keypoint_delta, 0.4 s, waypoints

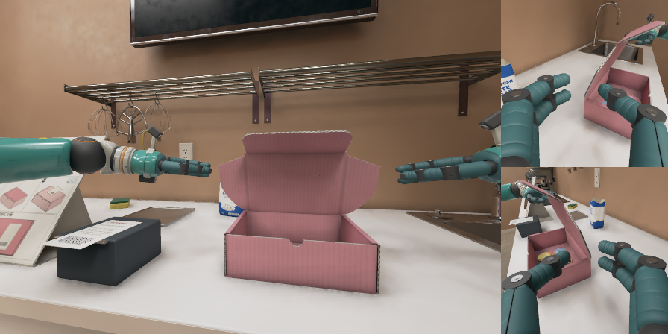R 301 25 347, -81 18 56, 57 0 82, 34, tips 0 -26 145, 12 25 146, -12 25 147. L -112 19 440, 95 14 28, 29 -1 -96, 34, tips 0 26 145, 12 -25 146, -12 -25 146. Base. Head 9 2. Camera 1108, 0 3 100, 100 0 0

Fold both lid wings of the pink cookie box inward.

R498503509502490506498490498t500500500i500500500m500500500 L500500499501500494499500502t500500500m500500500 B500500500 E500500
